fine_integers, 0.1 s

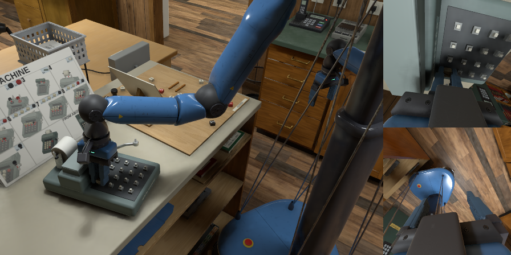R 210 -214 875, 0 0 -100, 0 -100 0, 94. L 139 720 915, -10 10 -99, -73 -69 0, 18. Base. Camera -570 818 1636, 69 -38 -62, -46 -89 3
20953,-21384,87529,31396,16,-11,9400,13862,71985,91476,-28276,12225,1982,1833,0,0,0

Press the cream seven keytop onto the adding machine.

20946,-21438,87540,31405,18,-13,9400,13866,71998,91645,-28230,12283,1988,0,3,-11,-3
